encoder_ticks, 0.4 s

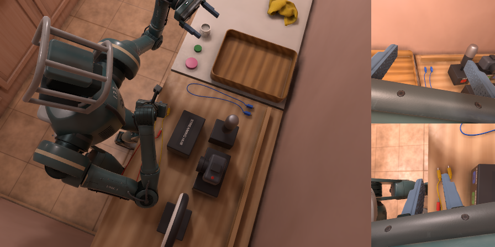R joints 68 0 -57 122 -101 94 11, 241 129 196, -11 57 -81, 98 18 0, 29. L joints 6 50 68 127 -87 90 -8, 335 446 358, 94 -28 -17, -30 -95 -5, 110. Torso joints 309. Base. Camera 450 -243 1171, -6 32 -94, 94 34 5
2826,2050,1396,3438,894,3113,2169,29,2119,2613,2827,3489,1056,3068,1962,110,309,0,0,2048

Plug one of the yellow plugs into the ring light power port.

2732,2105,1290,3469,786,3037,2127,29,2119,2613,2828,3489,1056,3068,1962,110,309,0,0,2048
